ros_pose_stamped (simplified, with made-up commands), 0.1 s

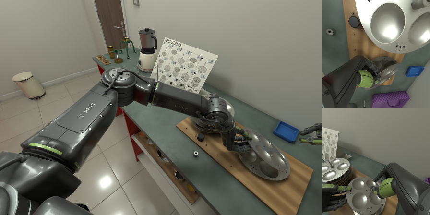R 470 -301 205, 20 52 -83, 95 -30 4, 4, tips 15 33 125, 16 61 126, 6 44 75, -10 40 66, -21 39 59. L 486 -183 108, 25 -93 -25, 6 -24 97, 0, tips 16 -42 124, 22 -54 125, 4 -53 125, -13 -51 122, -28 -51 109. Base. Camera 101 25 545, 68 25 -68, 34 -94 0
right_pose: {position: {x: 0.4696, y: -0.3014, z: 0.2047}, orientation: {x: -0.766, y: -0.571, z: -0.248, w: 0.157}}
right_gripper: {position: 0.0044}
right_thumb: {thumb_x: 0.0146, thumb_y: 0.0328, thumb_z: 0.1246}
right_index: {index_x: 0.0160, index_y: 0.0607, index_z: 0.1256}
right_middle: {middle_x: 0.0062, middle_y: 0.0436, middle_z: 0.0746}
right_ring: {ring_x: -0.0097, ring_y: 0.0401, ring_z: 0.0662}
right_little: {little_x: -0.0213, little_y: 0.0391, little_z: 0.0594}
left_pose: {position: {x: 0.4862, y: -0.1833, z: 0.1076}, orientation: {x: 0.784, y: 0.101, z: 0.084, w: 0.607}}
left_gripper: {position: 0.0000}
left_thumb: {thumb_x: 0.0161, thumb_y: -0.0422, thumb_z: 0.1238}
left_index: {index_x: 0.0223, index_y: -0.0544, index_z: 0.1252}
left_middle: {middle_x: 0.0037, middle_y: -0.0530, middle_z: 0.1248}
left_ring: {ring_x: -0.0129, ring_y: -0.0508, ring_z: 0.1215}
left_little: {little_x: -0.0279, little_y: -0.0514, little_z: 0.1091}
base: {forward: 0.0000, left: 0.0000, turn_left: 0.000}

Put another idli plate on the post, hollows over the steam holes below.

right_pose: {position: {x: 0.4619, y: -0.2923, z: 0.2200}, orientation: {x: -0.759, y: -0.580, z: -0.239, w: 0.175}}
right_gripper: {position: 0.0046}
right_thumb: {thumb_x: 0.0144, thumb_y: 0.0329, thumb_z: 0.1246}
right_index: {index_x: 0.0159, index_y: 0.0611, index_z: 0.1257}
right_middle: {middle_x: 0.0061, middle_y: 0.0436, middle_z: 0.0743}
right_ring: {ring_x: -0.0096, ring_y: 0.0402, ring_z: 0.0665}
right_little: {little_x: -0.0211, little_y: 0.0391, little_z: 0.0595}
left_pose: {position: {x: 0.4953, y: -0.1649, z: 0.1455}, orientation: {x: 0.767, y: 0.098, z: 0.088, w: 0.628}}
left_thumb: {thumb_x: 0.0183, thumb_y: -0.0692, thumb_z: 0.1101}
left_index: {index_x: 0.0202, index_y: -0.0398, index_z: 0.1189}
left_middle: {middle_x: 0.0046, middle_y: -0.0466, middle_z: 0.1220}
left_ring: {ring_x: -0.0124, ring_y: -0.0484, ring_z: 0.1202}
left_little: {little_x: -0.0278, little_y: -0.0514, little_z: 0.1091}
base: {forward: -0.0001, left: 0.0000, turn_left: 0.000}
